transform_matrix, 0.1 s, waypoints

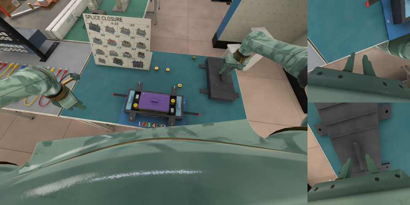R 502 -512 85, 1 0 -100, 24 97 1, 39. L 331 329 147, 1 -1 -100, -77 -64 0, 24. Base. Camera 104 -6 615, 40 -4 -92, -10 -99 0
right matrix: -0.970 0.241 0.011 0.502 0.242 0.970 0.005 -0.512 -0.009 0.007 -1.000 0.085; gripper: 0.039
left matrix: 0.644 -0.765 0.007 0.331 -0.765 -0.644 -0.008 0.329 0.011 0.000 -1.000 0.147; gripper: 0.024
base: 0.000 0.000 0.000

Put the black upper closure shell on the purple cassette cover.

right matrix: -0.970 0.242 0.011 0.504 0.242 0.970 0.004 -0.512 -0.010 0.006 -1.000 0.064
left matrix: 0.644 -0.765 0.007 0.332 -0.765 -0.644 -0.008 0.329 0.011 0.000 -1.000 0.147
